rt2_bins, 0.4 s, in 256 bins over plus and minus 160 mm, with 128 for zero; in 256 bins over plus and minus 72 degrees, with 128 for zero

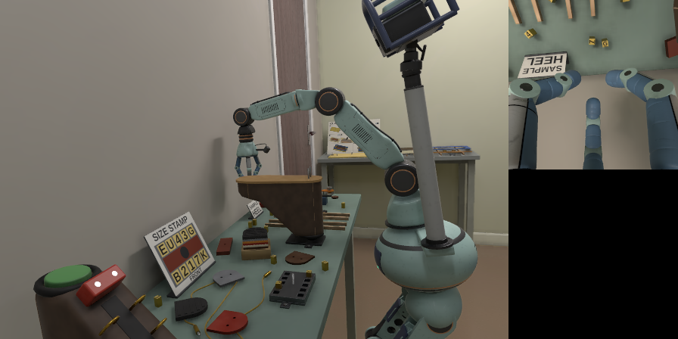R 560 -40 208, 0 1 -100, 65 76 0, 32, tips 0 -24 146, 21 12 146, -21 12 146. Base. Camera 130 1334 485, 28 -95 -17, -96 -27 -8

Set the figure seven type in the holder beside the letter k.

0 126 128 44 127 128 125 197 128 128 128 128 128 128 128 128 128 128 128 128
